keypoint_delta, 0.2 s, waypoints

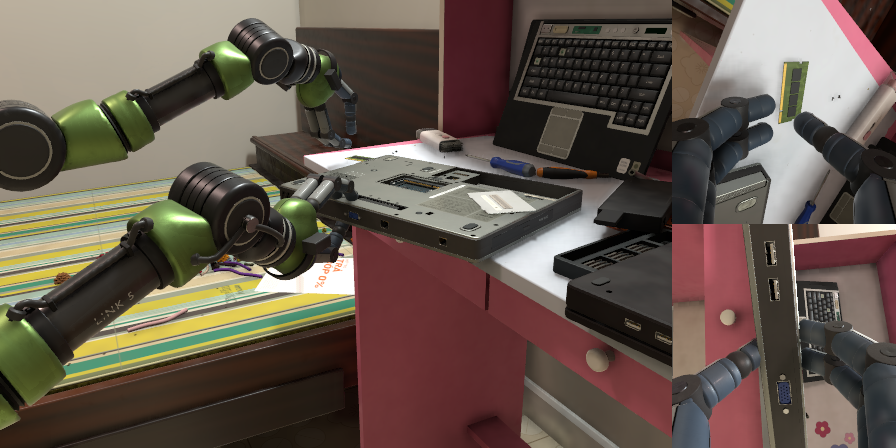R -2 242 745, 52 -1 85, -1 -100 -1, 17, tips 0 -17 144, 12 16 145, -12 16 145. L 7 201 1040, 35 84 41, 55 -54 63, 14, tips 0 16 146, 12 -15 147, -12 -15 147. Camera 258, -2 33 94, 100 5 0

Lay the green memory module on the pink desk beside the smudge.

R500500500500487499500516500t500526487i500477489m500478491 L475467471507489509514488517t500499500i500500500m500500500
